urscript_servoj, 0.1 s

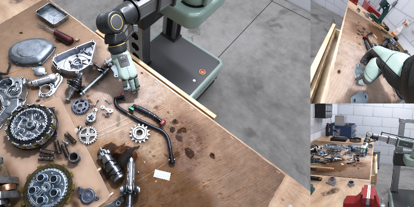R joints 88 99 77 87 33 -81 -62, 175 -591 815, 0 0 -100, 90 -43 0, 54, tips 15 12 124, 23 81 125, 7 81 126, -10 40 66. Torso joints 423. Camera 541 -900 1535, -29 37 -88, 75 66 3
servoj([1.5357, 1.7234, 0.077, 0.087, 0.5700, -1.4181, -1.0892])
rq_move(112)
set_thumb([0.015, 0.012, 0.124])
set_index([0.023, 0.081, 0.125])
set_middle([0.007, 0.081, 0.126])
set_ring([-0.010, 0.040, 0.066])
set_torso([0.423])

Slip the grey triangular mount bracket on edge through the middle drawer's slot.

servoj([1.5356, 1.7239, 0.077, 0.087, 0.5690, -1.4196, -1.0888])
rq_move(137)
set_thumb([0.015, 0.016, 0.124])
set_index([0.023, 0.076, 0.125])
set_middle([0.007, 0.075, 0.126])
set_ring([-0.010, 0.040, 0.067])
